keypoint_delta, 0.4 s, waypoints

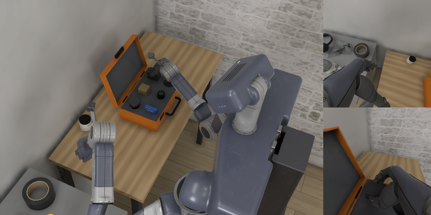R -18 1392 1385, -52 82 26, 43 -1 90, 33, tips 15 21 124, 24 69 126, 6 69 125, -10 43 56, -22 41 51. L -212 1184 817, 28 81 52, 90 -40 14, 96, tips 15 12 123, 21 -106 124, 4 -106 125, -13 -107 122, -28 -104 102. Base. Camera 2324, 1 77 64, 100 -1 0

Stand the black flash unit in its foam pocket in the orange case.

R500508499506499513494500488t502519495i499490498m499491497r500500500l500500500 L500500500500500500500500501 B500500500
